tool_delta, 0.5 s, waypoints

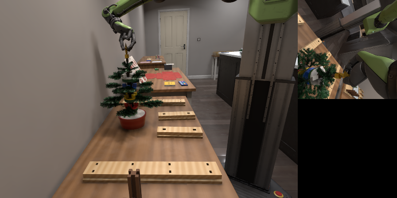R -115 20 868, -9 83 -56, 98 -2 -18, 12, tips 12 33 125, 23 59 126, 6 61 125, -10 43 56. Base. Camera 1170, -2 32 95, 100 5 0

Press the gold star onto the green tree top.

R497500496499500500522t502490499i500512499m500510500r500497509
